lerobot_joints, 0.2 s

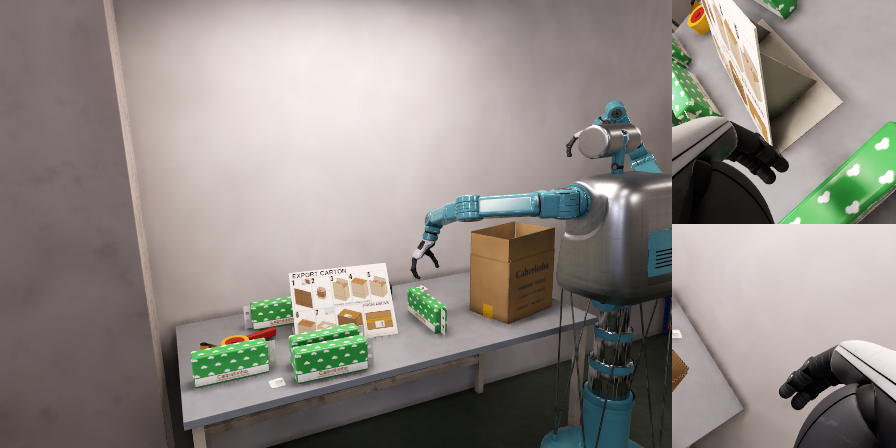R joints 105 46 -36 105 87 -115 36, 400 -243 1437, 8 3 -100, 94 34 9, 78, tips 15 0 124, 21 93 125, 4 93 125. L joints 91 60 -108 72 78 -74 102, 495 489 994, -4 -35 -94, -8 -93 35, 83, tips 15 3 124, 22 -96 125, 4 -96 125. Torso joints 420. Base. Camera -1097 1491 1607, 92 -34 -21, -36 -93 -5
{"right_j1.pos": 104.7, "right_j2.pos": 45.9, "right_j3.pos": -36.2, "right_j4.pos": 105.4, "right_j5.pos": 86.8, "right_j6.pos": -115.2, "right_j7.pos": 35.7, "right_grip.pos": 81, "right_thumb_x.pos": 15.4, "right_thumb_y.pos": 0.2, "right_thumb_z.pos": 124.4, "right_index_x.pos": 20.9, "right_index_y.pos": 93.2, "right_index_z.pos": 125.2, "right_middle_x.pos": 4.1, "right_middle_y.pos": 93.1, "right_middle_z.pos": 125.3, "left_j1.pos": 90.6, "left_j2.pos": 59.7, "left_j3.pos": -107.7, "left_j4.pos": 72.4, "left_j5.pos": 77.8, "left_j6.pos": -73.9, "left_j7.pos": 101.9, "left_grip.pos": 87, "left_thumb_x.pos": 14.9, "left_thumb_y.pos": 2.7, "left_thumb_z.pos": 124.3, "left_index_x.pos": 21.6, "left_index_y.pos": -95.6, "left_index_z.pos": 125.5, "left_middle_x.pos": 3.7, "left_middle_y.pos": -95.8, "left_middle_z.pos": 125.5, "t1.pos": 419.5, "forward.pos": 0.0, "left.pos": 0.0, "turn_left.pos": 0.0}

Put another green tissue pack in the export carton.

{"right_j1.pos": 104.7, "right_j2.pos": 45.9, "right_j3.pos": -36.2, "right_j4.pos": 105.4, "right_j5.pos": 86.8, "right_j6.pos": -115.3, "right_j7.pos": 35.7, "right_grip.pos": 81, "right_thumb_x.pos": 15.2, "right_thumb_y.pos": 0.4, "right_thumb_z.pos": 124.4, "right_index_x.pos": 21.0, "right_index_y.pos": 93.3, "right_index_z.pos": 125.2, "right_middle_x.pos": 4.2, "right_middle_y.pos": 92.5, "right_middle_z.pos": 125.3, "left_j1.pos": 89.9, "left_j2.pos": 59.3, "left_j3.pos": -107.8, "left_j4.pos": 72.0, "left_j5.pos": 77.2, "left_j6.pos": -73.2, "left_j7.pos": 103.2, "left_grip.pos": 86, "left_thumb_x.pos": 15.0, "left_thumb_y.pos": 2.5, "left_thumb_z.pos": 124.3, "left_index_x.pos": 21.5, "left_index_y.pos": -95.8, "left_index_z.pos": 125.4, "left_middle_x.pos": 3.8, "left_middle_y.pos": -96.0, "left_middle_z.pos": 125.5, "t1.pos": 419.5, "forward.pos": 0.0, "left.pos": 0.0, "turn_left.pos": 0.0}
